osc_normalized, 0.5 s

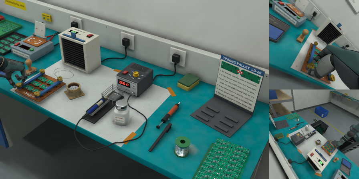R 400 301 49, 0 0 -100, 77 63 0, 12, tips 15 27 125, 15 64 126, 6 44 71. Base. Camera 832 -947 917, 6 80 -60, 100 -7 0

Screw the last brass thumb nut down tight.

[0.000, 0.000, 0.000, 0.000, 0.000, 0.000, 0.83, -0.119, 0.029, 0.001, 0.104, -0.031, 0.001, 0.000, 0.000, 0.000, 0.000, 0.000, 0.000]
